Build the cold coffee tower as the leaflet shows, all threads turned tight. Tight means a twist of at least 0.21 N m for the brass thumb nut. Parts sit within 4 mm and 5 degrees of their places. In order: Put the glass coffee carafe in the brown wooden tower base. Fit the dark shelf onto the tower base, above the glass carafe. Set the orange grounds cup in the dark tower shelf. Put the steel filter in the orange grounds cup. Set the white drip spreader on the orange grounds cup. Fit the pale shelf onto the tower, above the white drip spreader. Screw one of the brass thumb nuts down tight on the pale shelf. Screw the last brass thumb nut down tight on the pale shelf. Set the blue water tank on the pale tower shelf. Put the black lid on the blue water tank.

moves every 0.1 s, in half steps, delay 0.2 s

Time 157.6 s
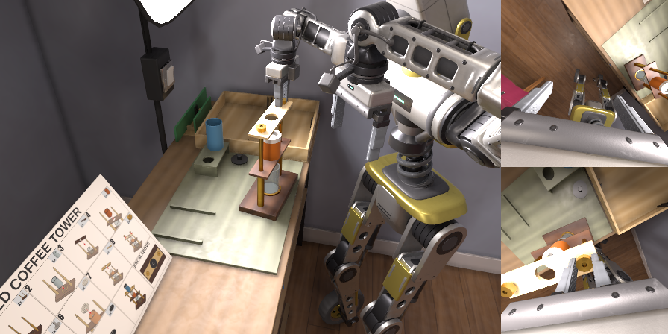C537 R522645514500600500559500581026e539609582 L549609409500600500463500593110e597567357

hold
R500500500500514500500
R500500500500524500500
R500500500500520500500
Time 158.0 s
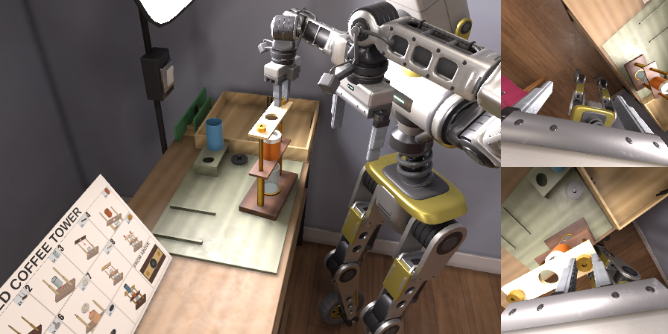C537 R522645514500600500565500576026e538609582 L549609410500600500463500593110e597567357

hold
hold
R500500500500502500516
hold
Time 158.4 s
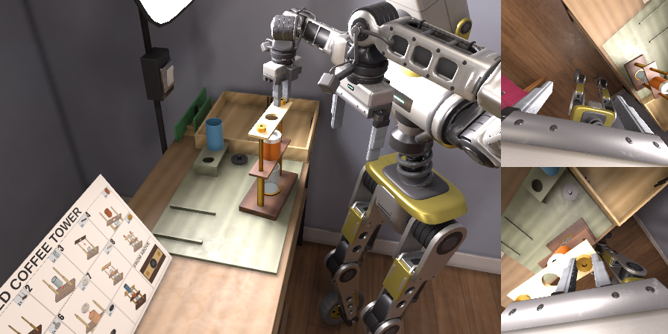C537 R522645514500600500571500571026e538609582 L549609410500600500463500593110e597567357

hold
hold
R500498500
R500490500
R500482500
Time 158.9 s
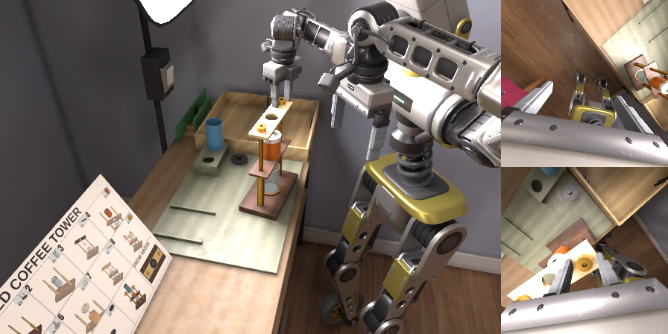C537 R522645514500600500571500570042e538609582 L549609410500600500463500593110e597567357

R500474498
R500470500
R500474500
R500484500
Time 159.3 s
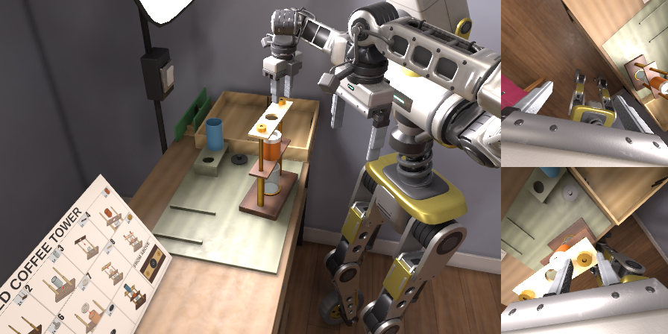C537 R522640514500600500571500570042e537608581 L549609410500600500463500593110e597567357

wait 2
R500500500
hold
R498500500500500500540
R489498508500500500540
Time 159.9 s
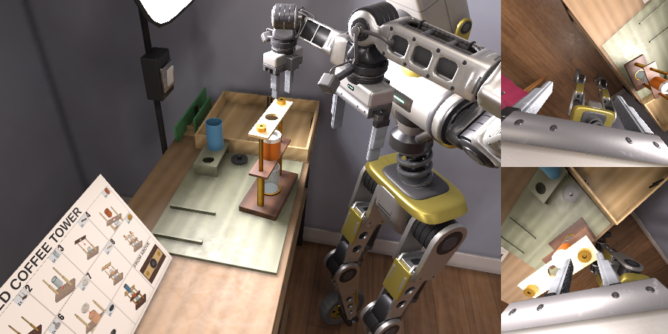C537 R522637514500600500571500570042e536608580 L549609410500600500463500593110e597567357

R478500516500500500524
R458508527
R438520541500498500500
R421540552
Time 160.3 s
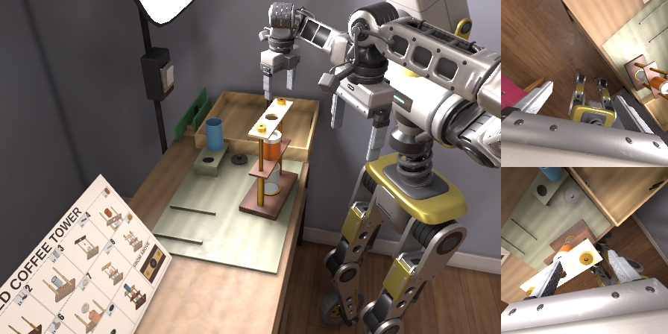C537 R519637516500600500571500570084e538608581 L549609410500600500463500593110e597567357

R412558555500498500500
R408568558
R408570558
R408570556500498502500
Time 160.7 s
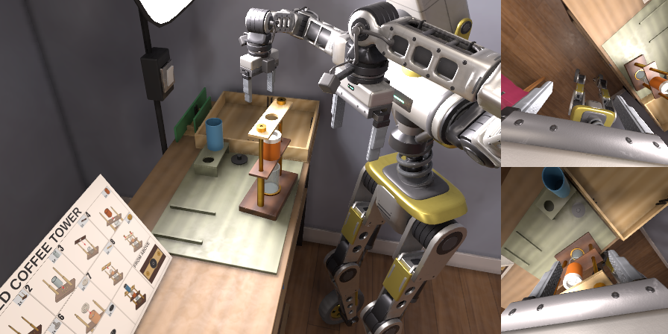C537 R502647527501600500570500571084e542610584 L549609410500600500463500593110e597567357

R408570556
R413568553500498502500
R421564548500498502500
R435550537500498502500
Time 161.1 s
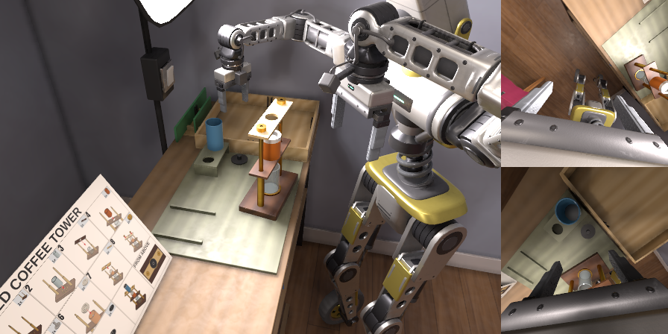C537 R484660537501600500570499572084e540611582 L549609410499600500463500593110e597567357

R452536526
R470522515
R483512509
hold
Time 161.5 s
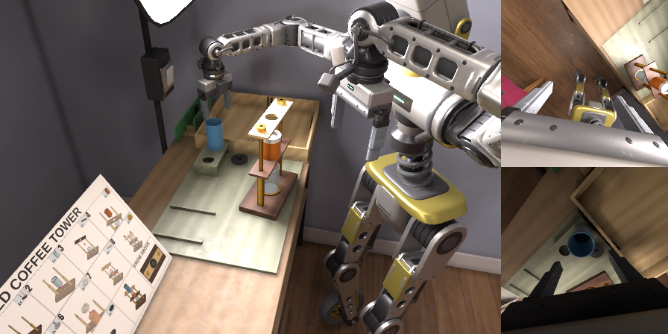C537 R470672546501600500569499573084e534615578 L549609410500600500463500593110e597567357

hold
hold
hold
R498508500
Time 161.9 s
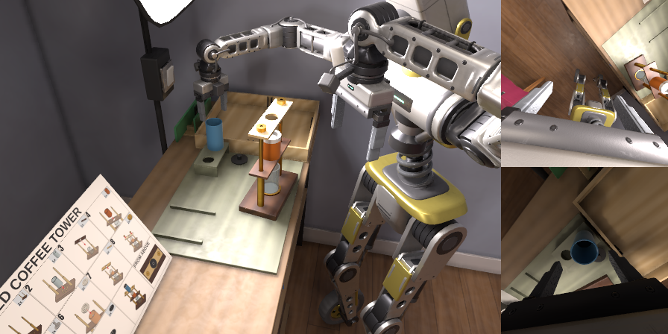C537 R468673547500600500569500573084e533615578 L549609410500600500463500593110e597567357

R496518503
R498534502500498500500
R498544502
R498544502e493500497
R500538500
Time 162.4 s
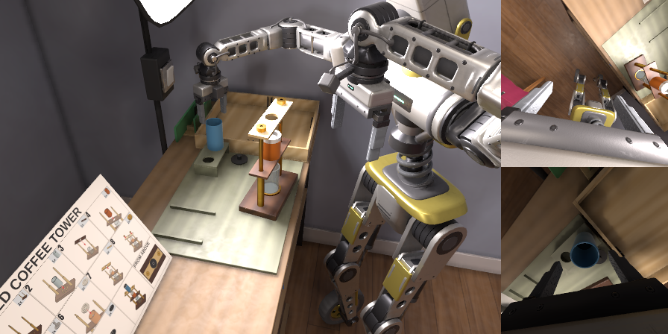C537 R468676547500600500568500573084e533616578 L549609410500600500463500593110e597567357

R500524500
R502516500
R500508500
hold
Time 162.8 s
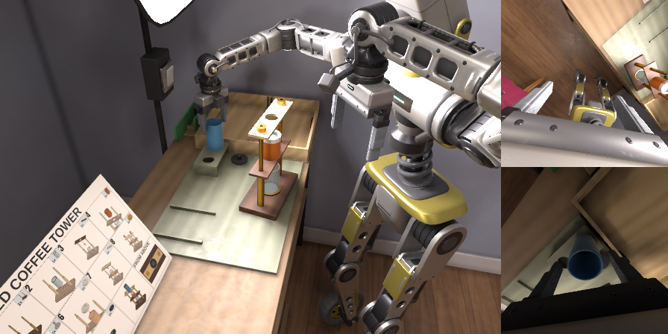C537 R468685548500600500568500573084e532616577 L549609409500600500463500593110e597567357

hold
hold
R500500500500500500469
hold
hold
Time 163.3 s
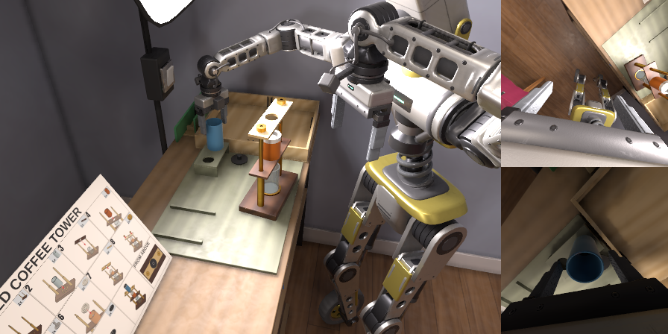C537 R468685547500600500568500573084e532616577 L549609410500600500463500593110e597567357

hold
hold
R500500500500500500495
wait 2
R500488500
R500476500
R500458500
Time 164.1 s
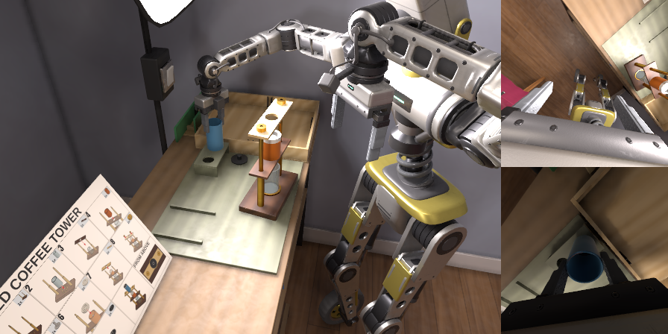C537 R468685547500600500568500573057e532616577 L549609410500600500463500593110e597567357

R500444498
R505434493
R514430484
R527424467
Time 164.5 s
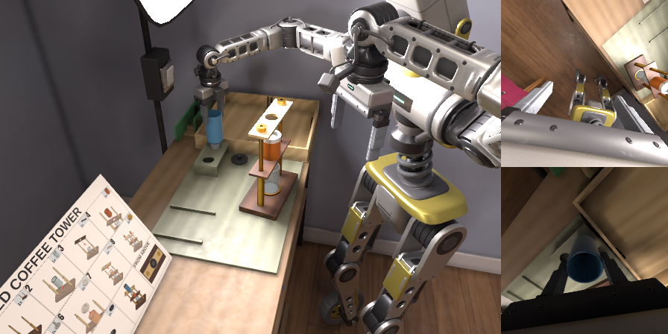C537 R468675547500600500568500573057e533615578 L549609410500600500463500593110e597567357

R541418451
R547412442
R549410439
R549410439
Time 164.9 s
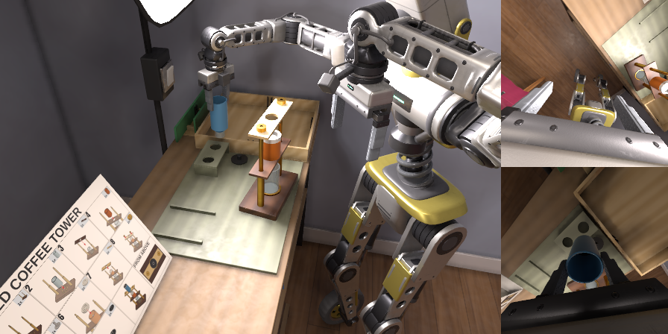C537 R475659539500600500568500573057e535612579 L549609410500600500463500593110e597567357

R549410439
R550412437
R550414437e469476475
R543422444e473458474
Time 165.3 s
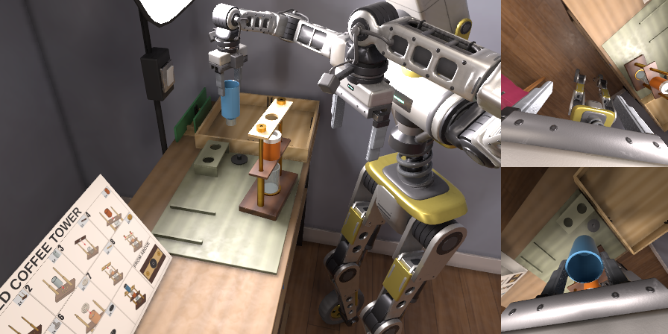C537 R487637525500600500568500573057e530609576 L549609410500600500463500593110e597567357

R537430453e482444477
R539432453e489440480
R547430444e487434472
R556436434e489434469
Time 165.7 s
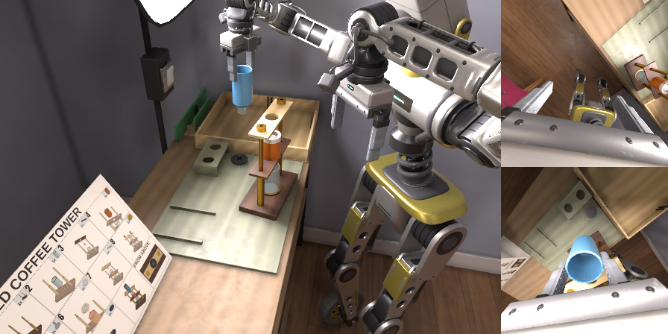C537 R496621514500600500568500573057e526599571 L549609410500600500463500593110e597567357

R562458433e493440469
R561480439e493456471
R549496451e492472477
R535502466
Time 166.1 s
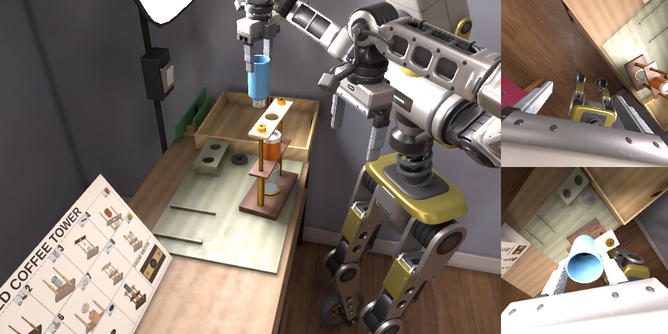C537 R507612502500600500568500573057e525588566 L549609409500600500463500593110e597567357

R521504480
R512504488
hold
hold
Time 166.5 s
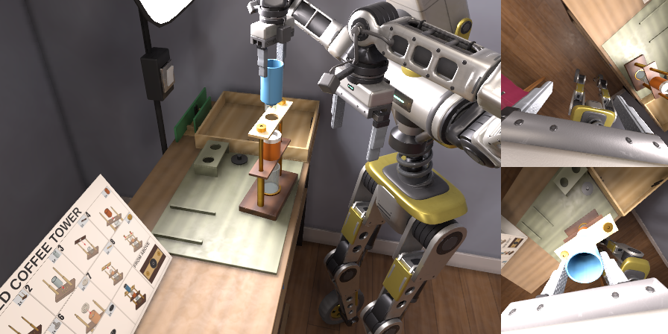C537 R514612495500600500568500573057e523584562 L549609410500600500463500593110e597567357

hold
R498508502
R500518502
R500524502
R500522500
